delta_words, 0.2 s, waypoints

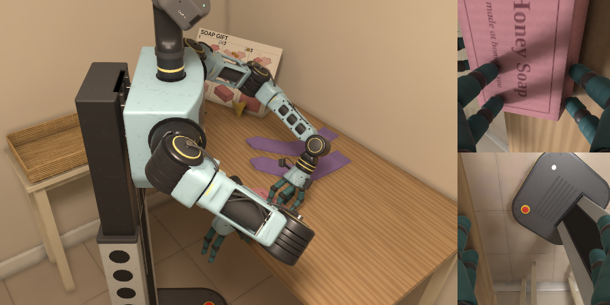R 18 1015 877, 0 100 0, -80 0 -60, 112, tips 19 -66 131, 19 67 131, -19 66 131, -19 -66 131. L 188 967 999, -48 80 -36, 65 60 48, 64, tips 19 40 132, 19 -40 131, -19 -39 130, -19 40 131. Base. Camera 1032, 2 61 80, 100 -3 0

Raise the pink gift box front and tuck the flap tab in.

R right 12 down 2 away 9 tipaway 0i500500500m500500500r500500500 L right 0 close 1t500499499i500500500m500499501r500500500 B500500500
